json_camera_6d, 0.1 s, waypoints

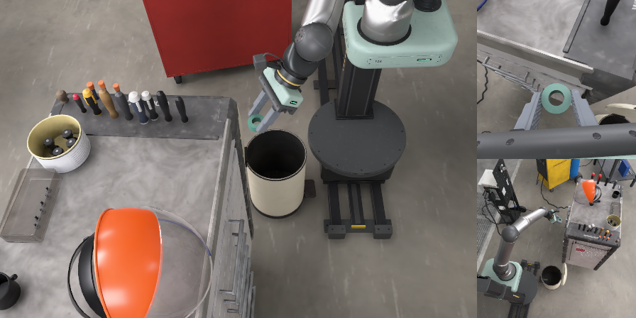R 46 -91 1026, -48 66 58, -34 -75 57, 41. Base. Camera 1823, -9 -55 -83
{"arm": {"position": [0.046, -0.091, 1.026], "rotation": [-0.808, -0.077, -0.585, -0.342, -0.747, 0.570], "gripper": 0.041}, "base": [0.000, 0.000, 0.000]}

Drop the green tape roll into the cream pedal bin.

{"arm": {"position": [0.059, -0.091, 1.053], "rotation": [-0.793, -0.059, -0.606, -0.372, -0.741, 0.559], "gripper": 0.031}, "base": [0.000, 0.000, 0.000]}
